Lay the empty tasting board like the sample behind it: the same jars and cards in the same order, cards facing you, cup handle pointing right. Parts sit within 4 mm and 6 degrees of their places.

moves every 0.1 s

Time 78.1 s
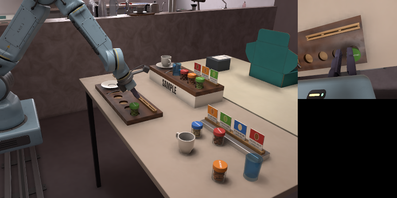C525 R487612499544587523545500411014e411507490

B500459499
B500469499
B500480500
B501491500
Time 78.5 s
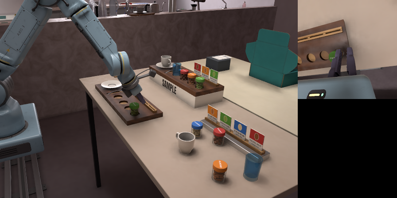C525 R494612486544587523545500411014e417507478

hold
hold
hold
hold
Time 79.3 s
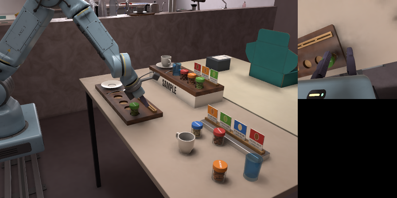C525 R498612477548586516531500405049e419508477

R516501465500517499529
R517501465500517499500
R516501465500517499500
R516501464499517499500
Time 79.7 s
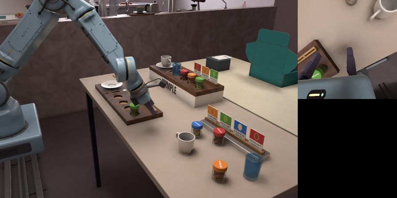C525 R505612461551586503506500400071e423511478

R516501465499517499500
R516501465500518499500
R516500465500517499500
R516500464499517499500
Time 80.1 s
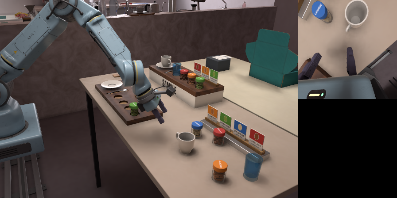C525 R512612446551585489480500402071e430518482

R515501465499517499500
R514501467500516499500
R512501472500513499500
R509501479500510499500
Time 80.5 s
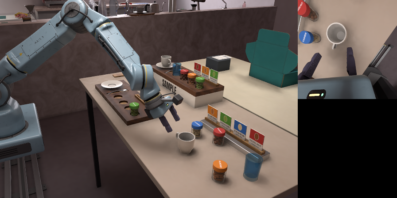C525 R518613434549585479460500408071e437528485

R505500490499506500500
hold
hold
R499500499
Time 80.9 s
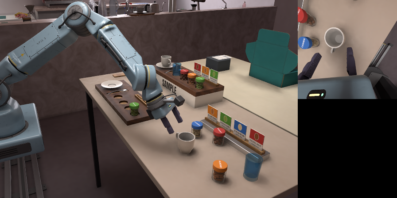C525 R519613431547585476455500410071e439530487

R501502499
R509509496501499500500
R517517493501498500500
R521522490500498500500
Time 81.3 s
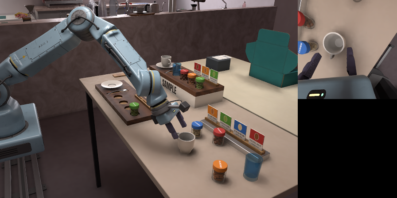C525 R524618429548585477457500410071e442534484

R521524491500498499500
R517522493
R512518494500500500482
R507510499
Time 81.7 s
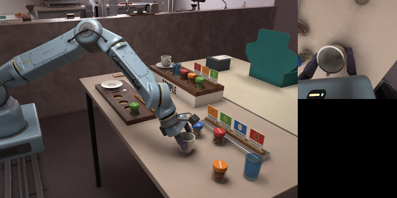C525 R530627426548585478458500409065e448544480

R503504501
hold
hold
hold
R500500501500499500495
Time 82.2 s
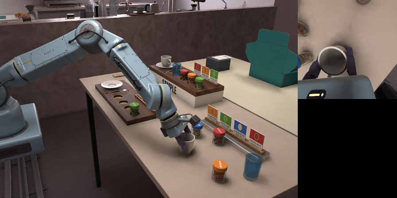C525 R531627426548585478458500409057e449545480

R500498502
R497490506500497500500
R494482512500494500500
R490482522500488500500
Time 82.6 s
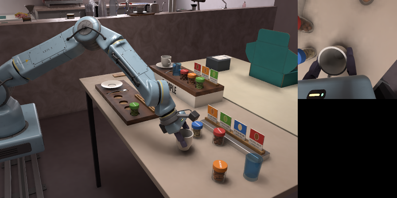C525 R530623429549585480463500407057e446541480

R486488531500483500500
R484490535500481500500
R483489535501481500500e480469487
R483490535501481500500e481472486
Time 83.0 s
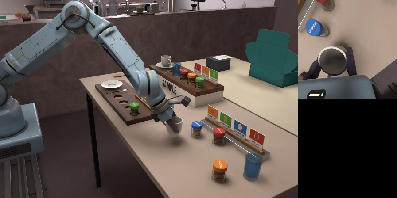C525 R523618443553584494489500401057e438527477

R483490535501481500500e482476489
R484490535500481500500e483480492
R484490534500481501500e484483494
R483490534500481501500
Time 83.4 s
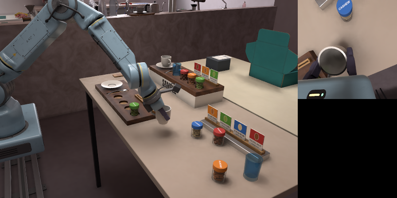C525 R516614458553585509518500402057e430518473

R483490535501481500500
R483491535501482500500
R483491534501482500500
R483491535500481501500
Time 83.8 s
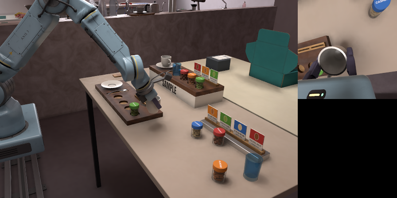C525 R508610474548584524545500410057e424512472

R482491535500481501500
R483493535500481500500
R483496535501481500500
R482498535501481500500
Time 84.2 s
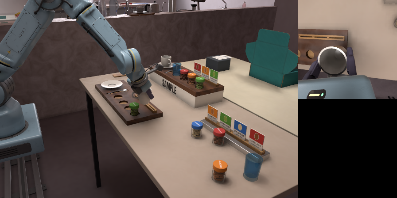C525 R500607489539584537569500427057e421509473

R482499534500482500500
R482500534500481500500
R482501534500481501500
R482501533500481501500
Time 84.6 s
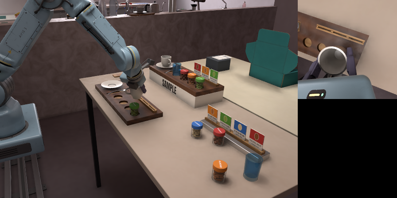C525 R492607504527585546586500449057e419508475

R482502534500481500500
R482503534500481500500
R482503534500481500500
R482502533501481500500
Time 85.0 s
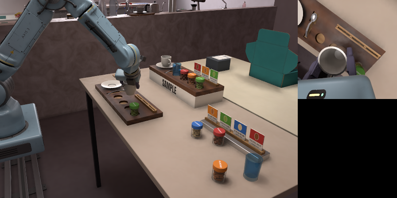C525 R484608519513585552597499476057e420509479

R481503533501481500500
R481503533500482500500
R481502533500482500500
R482503533500481501500
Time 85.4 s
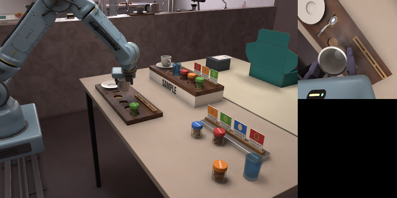C525 R476609534498584553600499504057e421511484

R482503532500481501500
R482503533500481500500
R481502532500481500500
R482503532500481500500
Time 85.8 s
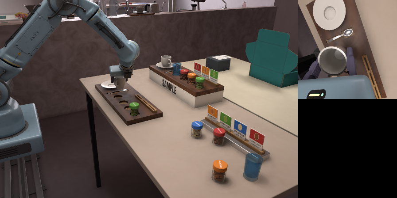C525 R469610546484585551596500529057e423515491

R482503532500482500500
R482503533500481500500
R482502532500481500500
R482503531500481500500
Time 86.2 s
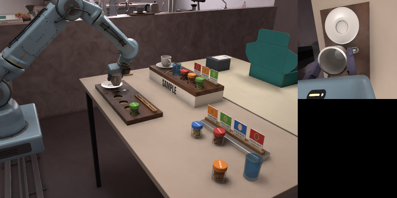C525 R460612562469585543581500558057e425520499

R482503532500482500500
R482503532500482500500
R483503530500482500500
R486502525500485500500e504515516
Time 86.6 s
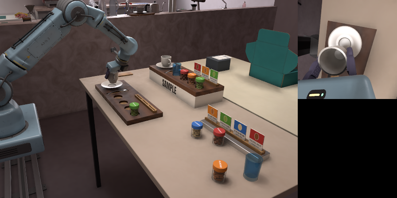C525 R452613575459585533562500579057e425526509

R490501519500489500500e504512512
R495501509501494500500e502507507
R498501503
hold
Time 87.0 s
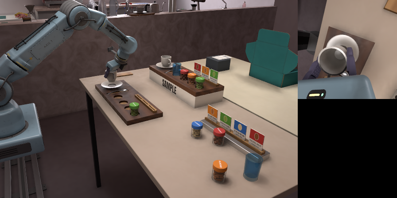C525 R449614581455585529553499585057e426530513

hold
R500509500
R500518500
R500519500
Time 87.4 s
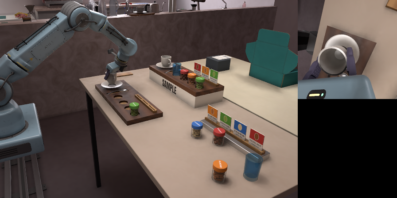C525 R449618581455585529553499585057e427532513

R500513500
R500506500
hold
hold
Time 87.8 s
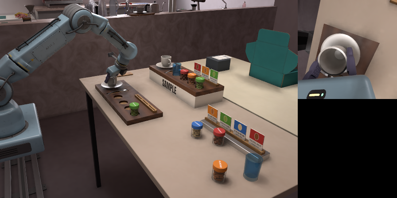C525 R449621581455585529553499585057e428533514

R500501500500500500513
hold
hold
hold
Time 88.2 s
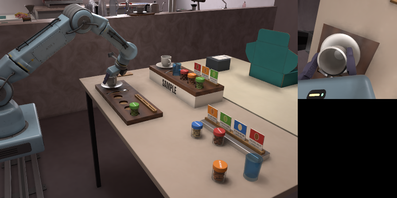C525 R449621581455585529553499585070e428533514

R501499501
R502498503
R502490503
R501475502
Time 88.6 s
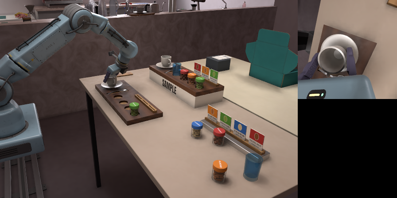C525 R450618582455585529553499585070e428533514

R500464501
R499464500
R500473500
R500488500
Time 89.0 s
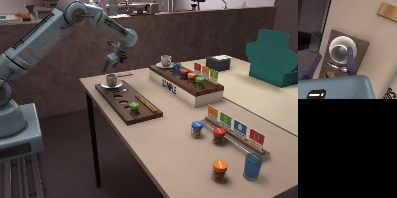C525 R450605582456585529553499585070e424527512

R500498500
hold
hold
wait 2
R500501501
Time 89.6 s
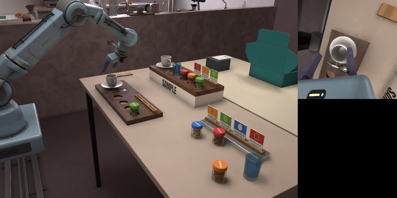C525 R450605582455585529553499585070e424526512

hold
hold
hold
B500498500
B500492500
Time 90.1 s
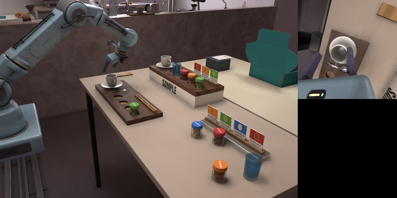C525 R450605582455585529553499585070e424527512

B500482500
B500472500
B500463500
B500455500
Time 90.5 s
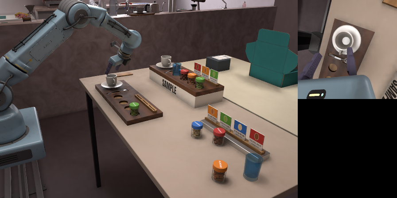C525 R455605572455585529553499585070e429527502

B501448500
B501443500
B500439500
B501435500
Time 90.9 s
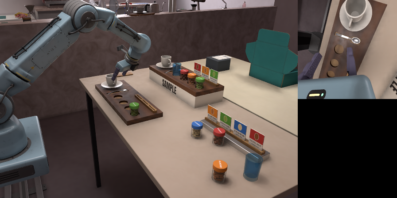C525 R468605547455585529553499585070e440527480

B501434500
B500433500
B501435500
B501438500
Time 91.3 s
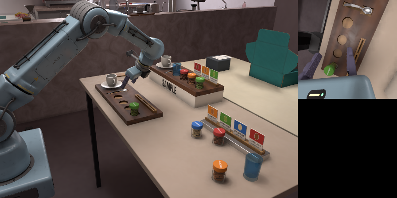C525 R479605524455585529553499585070e453527455

B500442500
B501447500
B501454500
B500461500
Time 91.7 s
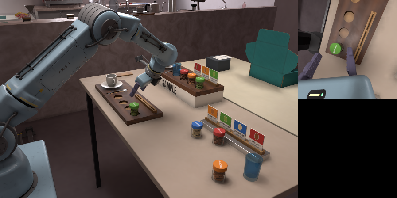C525 R491605501455585529553499585070e464527434

B500470500
B500479500
B500489500
hold
